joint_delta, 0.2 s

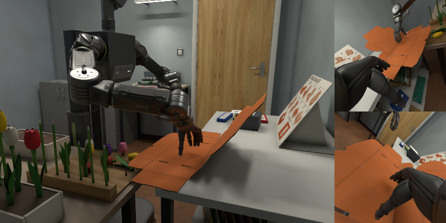R joints 50 54 -59 76 106 -66 -73, 522 -283 90, 0 2 -100, 18 98 2, 81, tips 12 -11 103, 18 86 105, 3 90 105, -11 90 102, -24 88 86. L joints 27 56 -56 135 35 -49 33, 385 77 137, 6 -24 -97, -74 64 -20, 81, tips 13 10 103, 18 -88 105, 4 -89 106, -10 -90 102, -23 -88 86. Torso joints 729. Base. Camera 723 -1075 413, -32 92 -23, 95 33 0

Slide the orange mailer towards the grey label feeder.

R483483498472493514476500t501500500i500503499m500499501r500500500l500500500 Lt500500500i500499500m500500500r500500500l500500500 B500500500
